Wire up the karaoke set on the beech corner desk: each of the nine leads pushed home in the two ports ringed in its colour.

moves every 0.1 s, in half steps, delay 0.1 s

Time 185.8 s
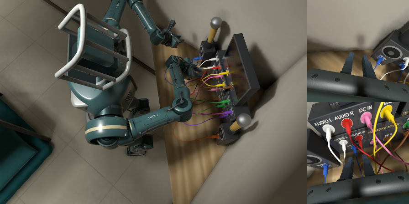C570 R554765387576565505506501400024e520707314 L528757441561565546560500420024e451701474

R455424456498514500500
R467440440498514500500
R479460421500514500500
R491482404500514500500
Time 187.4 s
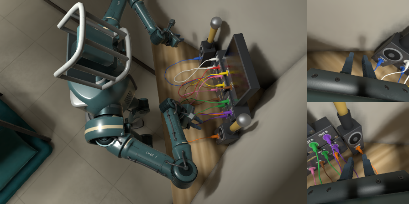C570 R547753306573563476469500405024e518695251 L528756442560565547562500422024e452700474

R501508387500514500500
R500510399500512500500
R498512415498510500500
R497510439498506500500
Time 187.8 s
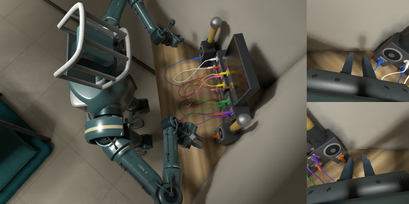C570 R547755283571564470461500408024e505695231 L528756442560565547562500422024e452700474

R497508459500504500500
R498504480
R499502494500502500500
hold
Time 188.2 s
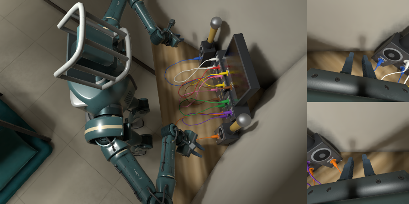C570 R547756276570563468458500409024e497696224 L528756442560565547562500422024e452700474

hold
hold
hold
hold
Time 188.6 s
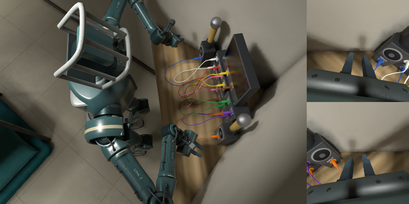C570 R547756276570563467458500409024e497697224 L528756442560565547562500422024e453700474

hold
hold
hold
hold
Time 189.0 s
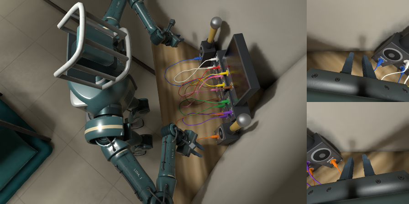C570 R547756276570563467458500409024e497697224 L528756442560565547562500422024e453700474

done
